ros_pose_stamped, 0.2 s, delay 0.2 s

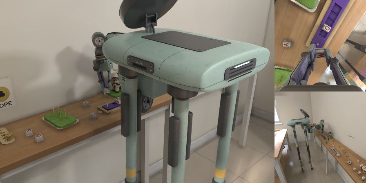R 514 -38 997, -7 -8 -99, -87 -48 10, 25. Base. Camera -626 729 1554, 70 -60 -40, -65 -76 0
pose: {position: {x: 0.5142, y: -0.0379, z: 0.9972}, orientation: {x: 0.859, y: -0.509, z: -0.011, w: 0.055}}
gripper: {position: 0.0246}
base: {forward: 0.0000, left: 0.0000, turn_left: 0.000}

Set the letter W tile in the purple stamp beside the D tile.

pose: {position: {x: 0.5119, y: -0.1360, z: 0.9571}, orientation: {x: 0.724, y: -0.684, z: -0.008, w: 0.086}}
gripper: {position: 0.0189}
base: {forward: 0.0000, left: -0.0001, turn_left: 0.000}
